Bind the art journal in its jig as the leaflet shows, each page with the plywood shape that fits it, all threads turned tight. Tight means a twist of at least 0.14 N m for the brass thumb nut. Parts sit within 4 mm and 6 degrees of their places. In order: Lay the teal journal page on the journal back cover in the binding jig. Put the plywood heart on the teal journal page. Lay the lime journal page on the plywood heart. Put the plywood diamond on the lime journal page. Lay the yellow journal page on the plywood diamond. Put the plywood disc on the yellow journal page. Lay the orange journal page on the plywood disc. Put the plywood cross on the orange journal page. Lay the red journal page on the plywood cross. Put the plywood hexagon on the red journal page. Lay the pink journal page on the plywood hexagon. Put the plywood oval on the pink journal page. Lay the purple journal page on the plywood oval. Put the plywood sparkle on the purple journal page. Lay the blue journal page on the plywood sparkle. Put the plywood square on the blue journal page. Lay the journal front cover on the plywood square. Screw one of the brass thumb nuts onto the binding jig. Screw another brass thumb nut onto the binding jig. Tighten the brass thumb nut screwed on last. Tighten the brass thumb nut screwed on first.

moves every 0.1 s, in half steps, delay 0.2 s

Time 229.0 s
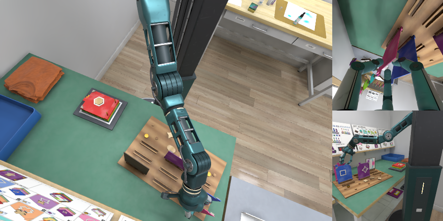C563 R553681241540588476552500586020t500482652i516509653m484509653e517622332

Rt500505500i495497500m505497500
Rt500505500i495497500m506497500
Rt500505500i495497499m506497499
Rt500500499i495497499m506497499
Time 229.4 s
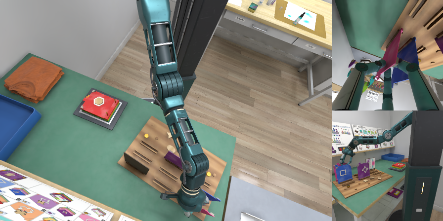C563 R553683241540588476552500586008t500488653i511506653m490506653e517621331

Rt500505497i493496496m507496496
Rt500516491i482490488m519489487
Rt500526484i472484476m528484476
Rt500527482i469482472m531482471
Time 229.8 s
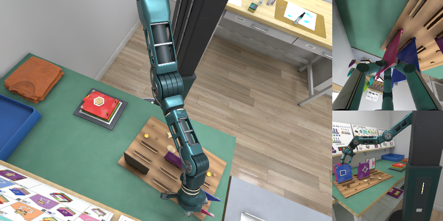C563 R553683241540588476552500586001t500489652i507504652m494504653e517621331

hold
R500498500t500526483
R500490500
R500482500
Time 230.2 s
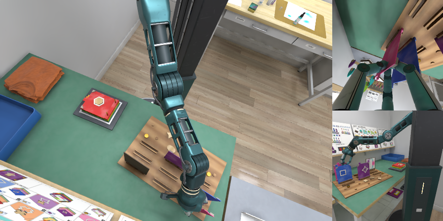C563 R553683241540588476552500586000t500491652i506503651m495503652e517621331

R499478502
R499480502
R500486500
R500494500
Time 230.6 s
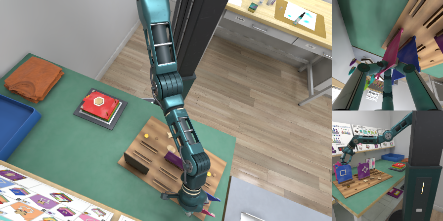C563 R553679241540588476552500585000t500491652i506503651m495503652e516622332

hold
hold
hold
R496484501
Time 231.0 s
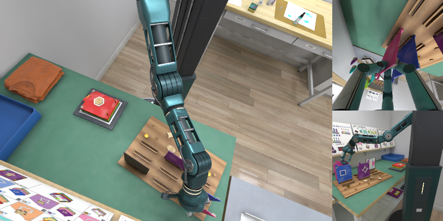C563 R553678241540588476552500586000t500491652i506503651m495503652e516622332

R489470503499504498500
R464468508498510493500
R436476518498516487500
R408480527499518483500
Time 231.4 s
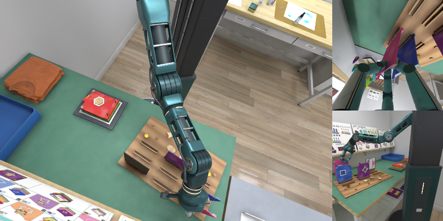C563 R550674242541587474554500584000t500491652i506503651m495503652e514625334

R394482533499520483500
R390486534498518485500
R390490534500518485500
R390496534502516488500
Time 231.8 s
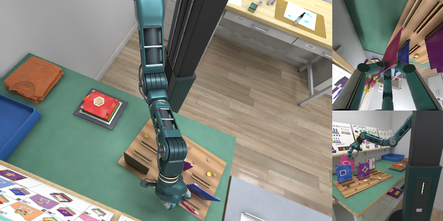C563 R530670248546582466565494576000t500491652i506503651m495503652e503636344

R390498534502516488500
R389502535500514487500
R387502537500514487500
R388502539500516485500
